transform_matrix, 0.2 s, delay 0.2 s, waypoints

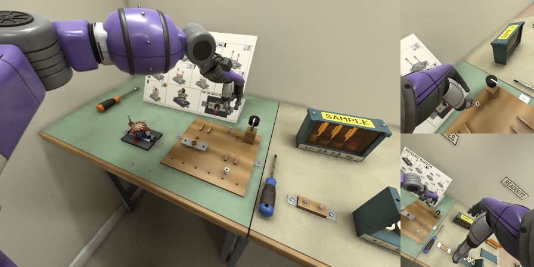R 416 -65 424, 0 0 -100, 100 0 0, 96, tips 15 -12 123, 21 106 124, 4 106 125, -13 107 122. L 624 130 100, -7 -16 -98, -93 37 1, 9, tips 15 -30 124, 16 -64 125, 6 -43 75, -10 -40 66. Base. Head 25 42. Camera 181 34 394, 67 31 -67, 42 -91 0
right matrix: -0.001 1.000 -0.001 0.416 1.000 0.001 -0.001 -0.065 -0.001 -0.001 -1.000 0.424; gripper: 0.096; thumb: 0.015 -0.012 0.123; index: 0.021 0.106 0.124; middle: 0.004 0.106 0.125; ring: -0.013 0.107 0.122
left matrix: -0.366 -0.928 -0.073 0.624 -0.914 0.373 -0.157 0.130 0.173 0.009 -0.985 0.100; gripper: 0.009; thumb: 0.015 -0.030 0.124; index: 0.016 -0.064 0.125; middle: 0.006 -0.043 0.075; ring: -0.010 -0.040 0.066
base: 0.000 0.000 0.000
head: 0.436 0.734

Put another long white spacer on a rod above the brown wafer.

right matrix: 0.000 1.000 0.000 0.414 1.000 0.000 0.000 -0.064 0.000 0.000 -1.000 0.425
left matrix: -0.358 -0.931 -0.066 0.625 -0.918 0.364 -0.158 0.128 0.171 0.004 -0.985 0.046; index: 0.015 -0.065 0.125
base: -0.001 0.000 0.000
